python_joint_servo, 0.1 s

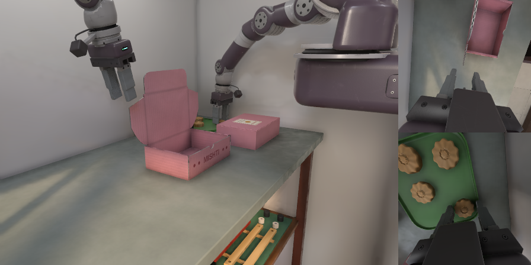R joints 20 84 3 46 0 41 -14, 596 -378 25, 10 -3 -99, -10 -100 2, 54. L joints 10 37 21 77 19 50 -112, 523 210 216, 0 -26 -97, -100 -2 0, 39. Torso joints 840. Base. Camera -18 678 318, 54 -79 -28, -83 -56 -1
right.servo_j([0.341, 1.463, 0.050, 0.797, 0.005, 0.722, -0.250])
right.gripper.move(0.054)
left.servo_j([0.170, 0.640, 0.362, 1.340, 0.339, 0.868, -1.954])
left.gripper.move(0.039)
torso.move(0.840)
base.move(0.000, 0.000, 0.000)

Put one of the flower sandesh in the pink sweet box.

right.servo_j([0.341, 1.465, 0.048, 0.795, 0.005, 0.725, -0.250])
right.gripper.move(0.051)
